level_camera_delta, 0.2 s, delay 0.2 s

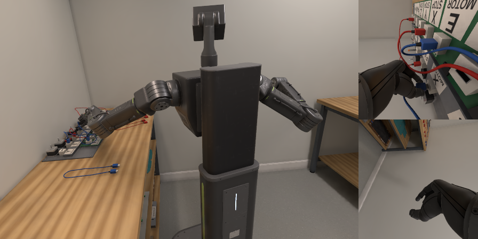R 509 389 1319, 35 70 63, -85 -5 52, 13, tips 13 21 104, 13 57 105, 5 37 62, -8 34 55, -18 33 50. L -641 475 1211, -74 67 -8, 21 12 -97, 5, tips 7 -25 106, 15 -49 107, 5 -37 53, -9 -36 47, -19 -35 43. Base. Camera 526, -2 36 93, 100 6 0

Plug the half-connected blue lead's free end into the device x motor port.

R500500500500500500499t500499500i500500500m500500500r500500500l500500499 L499503498508496501495t511458479i507540475m500500501r500500499l500500500 B500500500
